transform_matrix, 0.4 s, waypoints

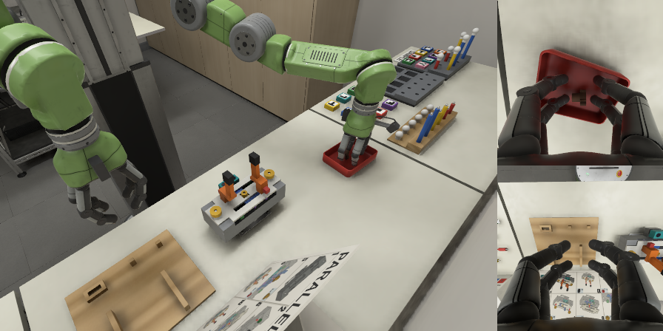R 457 -187 199, 0 0 -100, -2 100 0, 26, tips 18 -21 146, 18 21 147, -18 21 146, -18 -21 146. L 581 398 28, 0 -1 -100, 24 -97 1, 36, tips 18 27 146, 18 -26 147, -18 -25 147, -18 25 146. Base. Camera 857 -203 582, -56 45 -69, 66 75 -6
right matrix: -1.000 -0.018 0.001 0.457 -0.018 1.000 -0.002 -0.187 -0.001 -0.002 -1.000 0.199; gripper: 0.026; thumb: 0.018 -0.021 0.146; index: 0.018 0.021 0.147; middle: -0.018 0.021 0.146; ring: -0.018 -0.021 0.146
left matrix: 0.970 0.242 0.003 0.581 0.242 -0.970 -0.005 0.398 0.002 0.006 -1.000 0.028; gripper: 0.036; thumb: 0.018 0.027 0.146; index: 0.018 -0.026 0.147; middle: -0.018 -0.025 0.147; ring: -0.018 0.025 0.146
base: 0.000 0.000 0.000

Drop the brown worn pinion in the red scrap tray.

right matrix: -1.000 -0.018 0.000 0.457 -0.018 1.000 -0.003 -0.187 0.000 -0.003 -1.000 0.199; thumb: 0.018 -0.021 0.147; middle: -0.018 0.021 0.147; ring: -0.018 -0.021 0.147
left matrix: 0.970 0.242 0.003 0.581 0.242 -0.970 -0.006 0.399 0.001 0.006 -1.000 0.031; thumb: 0.018 0.026 0.146; middle: -0.018 -0.026 0.146; ring: -0.018 0.026 0.146
